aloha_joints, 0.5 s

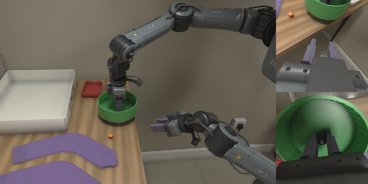R joints 92 20 -114 55 -71 15 126, 631 -231 40, 1 0 -100, -2 100 0, 26. L joints 14 12 -37 109 -32 -49 34, 493 -81 55, 55 -62 -56, -74 -67 0, 32. Torso joints 309. Base. Camera 716 547 649, -18 -81 -56, -98 18 5
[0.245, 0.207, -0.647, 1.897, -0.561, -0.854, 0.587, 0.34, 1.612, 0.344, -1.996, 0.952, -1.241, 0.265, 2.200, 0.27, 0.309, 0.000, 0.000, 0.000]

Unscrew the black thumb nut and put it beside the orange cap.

[0.238, 0.211, -0.645, 1.907, -0.566, -0.858, 0.593, 0.34, 1.582, 0.346, -2.014, 0.963, -1.205, 0.260, 2.111, 0.00, 0.307, 0.000, 0.000, 0.000]
